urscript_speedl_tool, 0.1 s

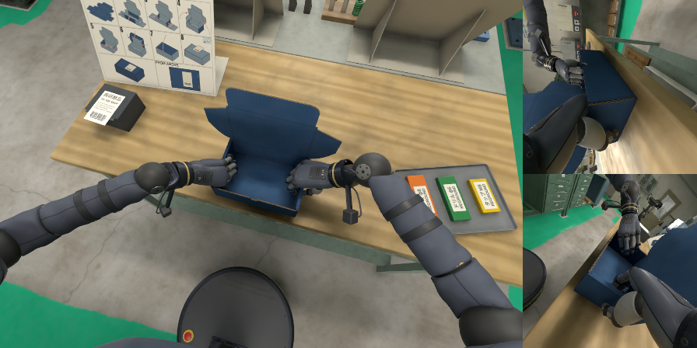R 105 641 216, -7 100 1, -96 -7 28, 11, tips 15 36 122, 21 61 124, 4 62 124, -12 62 121, -28 62 109. L -112 648 295, 21 70 68, -96 0 29, 4, tips 15 -37 124, 21 -55 125, 4 -56 125, -12 -57 121, -27 -56 109. Base. Camera 1527, -1 92 39, 100 1 0

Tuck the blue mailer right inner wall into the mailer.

speedl(in_tool([-0.004, 0.001, 0.001, -0.05, -0.18, -0.02]), a=5) # right
rq_move(225) # right
set_thumb([0.000, 0.000, 0.000]) # right
set_index([0.000, -0.016, 0.000]) # right
set_middle([0.000, 0.000, 0.000]) # right
set_ring([0.000, 0.000, 0.000]) # right
set_little([0.000, 0.000, 0.000]) # right
speedl(in_tool([0.000, 0.000, 0.000, 0.00, 0.00, 0.00]), a=5) # left
rq_move(255) # left
set_thumb([0.000, 0.000, 0.000]) # left
set_index([0.000, 0.000, 0.000]) # left
set_middle([0.000, 0.000, 0.000]) # left
set_ring([0.000, 0.000, 0.000]) # left
set_little([0.000, 0.000, 0.000]) # left
set_base([0.000, 0.000, 0.00])
